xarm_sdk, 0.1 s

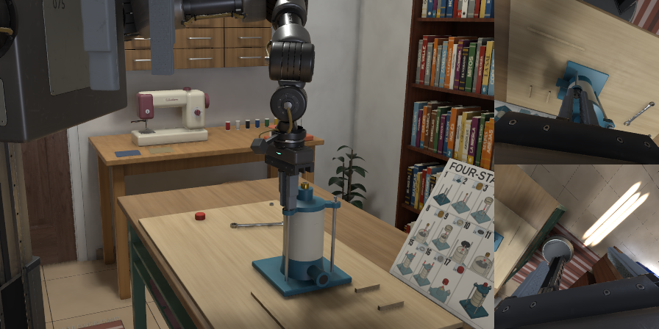R 425 -435 537, 0 0 -100, 0 -100 0, 110. L 468 198 209, 1 1 -100, -68 73 0, 13. Base. Camera 622 -880 579, -21 94 -26, 98 22 0
right.set_servo_cartesian([425.0, -434.6, 536.8, -180.0, 0.0, 0.0])
right.set_gripper_position(850)
left.set_servo_cartesian([468.4, 198.3, 209.3, -179.9, 1.0, -137.3])
left.set_gripper_position(97)
base.move(0.0, 0.0, 0.0)

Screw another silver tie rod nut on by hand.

right.set_servo_cartesian([425.2, -434.5, 536.5, -180.0, -0.1, 0.0])
left.set_servo_cartesian([468.6, 198.3, 209.4, -180.0, 0.7, -155.0])
left.set_gripper_position(81)
base.move(-0.1, 0.1, 0.0)
